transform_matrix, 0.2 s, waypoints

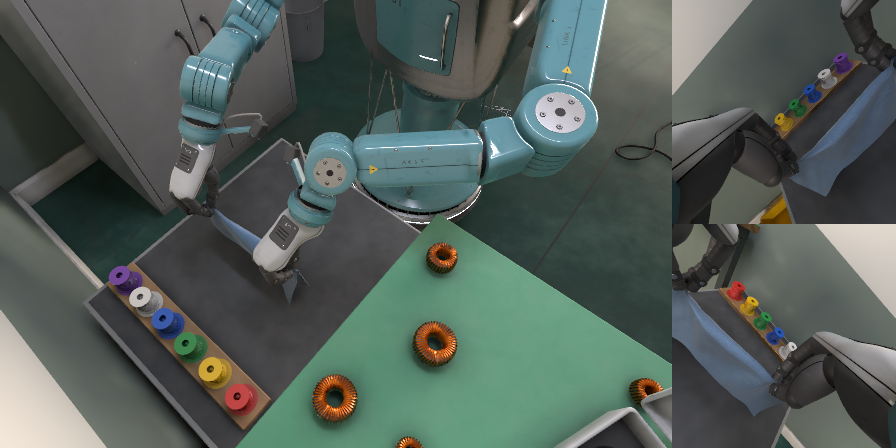R 715 -49 734, 0 0 -100, 99 15 0, 0, tips 16 36 123, 22 50 124, 5 46 125. L 715 141 734, 1 0 -100, -100 6 -1, 0, tips 15 -33 123, 20 -46 124, 5 -44 124. Base. Camera 866 399 1358, -38 -34 -86, -65 76 -2
right matrix: -0.153 0.988 0.003 0.715 0.988 0.153 -0.002 -0.049 -0.003 0.002 -1.000 0.734; gripper: 0.000; thumb: 0.016 0.036 0.123; index: 0.022 0.050 0.124; middle: 0.005 0.046 0.125
left matrix: -0.057 -0.998 0.006 0.715 -0.998 0.057 -0.002 0.141 0.002 -0.006 -1.000 0.734; gripper: 0.000; thumb: 0.015 -0.033 0.123; index: 0.020 -0.046 0.124; middle: 0.005 -0.044 0.124
base: 0.000 0.000 0.000

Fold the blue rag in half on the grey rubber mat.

right matrix: -0.152 0.988 -0.002 0.718 0.988 0.152 -0.005 -0.049 -0.005 -0.002 -1.000 0.745; thumb: 0.016 0.048 0.119; index: 0.021 0.043 0.121; middle: 0.005 0.042 0.122
left matrix: -0.059 -0.998 0.003 0.718 -0.998 0.059 -0.003 0.141 0.003 -0.004 -1.000 0.745; thumb: 0.016 -0.046 0.119; index: 0.019 -0.037 0.121; middle: 0.004 -0.042 0.122
